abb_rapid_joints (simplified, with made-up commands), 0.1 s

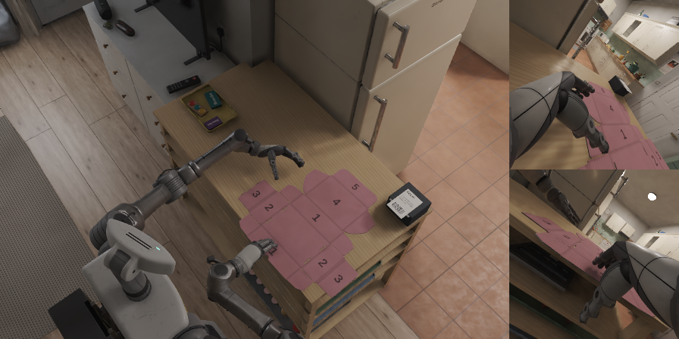R joints 39 20 -90 114 -30 -100 95, 490 38 819, 50 1 -87, 87 4 50, 100, tips 9 -10 133, 24 105 137, 6 106 137, -11 113 131. L joints 42 31 -9 57 102 -59 13, 787 216 892, -10 -96 -25, -99 8 8, 104, tips 9 10 133, 25 -112 135, 6 -113 135, -11 -113 131. Torso joints 711. Base. Camera 29 -564 2549, 33 44 -84, 78 -63 -2
T_ROB_R: MoveAbsJ [38.6,20.5,-90.3,114.0,-30.1,-99.7,94.6], v10, fine, tool0;
T_ROB_R: g_MoveTo 99.7;
T_ROB_R: Set_thumb [8.7,-10.5,132.9];
T_ROB_R: Set_index [24.4,105.4,136.9];
T_ROB_R: Set_middle [6.4,105.5,136.7];
T_ROB_R: Set_ring [-11.4,113.1,131.1];
T_ROB_L: MoveAbsJ [41.6,30.9,-9.0,57.2,101.7,-59.0,12.8], v10, fine, tool0;
T_ROB_L: g_MoveTo 103.7;
T_ROB_L: Set_thumb [8.8,10.0,133.1];
T_ROB_L: Set_index [24.9,-112.4,134.9];
T_ROB_L: Set_middle [6.5,-112.6,135.3];
T_ROB_L: Set_ring [-11.4,-113.2,131.3];
Set_torso [711.2];
Set_base [0.0,0.0,0.0];

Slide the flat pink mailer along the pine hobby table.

T_ROB_R: MoveAbsJ [41.4,19.3,-81.5,118.8,-11.9,-100.9,87.3], v400, fine, tool0;
T_ROB_R: g_MoveTo 103.7;
T_ROB_R: Set_thumb [8.8,-9.9,133.1];
T_ROB_R: Set_index [24.5,112.0,134.8];
T_ROB_R: Set_middle [6.4,112.5,135.7];
T_ROB_R: Set_ring [-11.4,113.0,131.4];
T_ROB_L: MoveAbsJ [41.6,30.9,-9.0,57.2,101.7,-59.0,12.9], v10, fine, tool0;
T_ROB_L: Set_thumb [8.8,9.9,133.1];
Set_base [0.2,0.1,0.0];
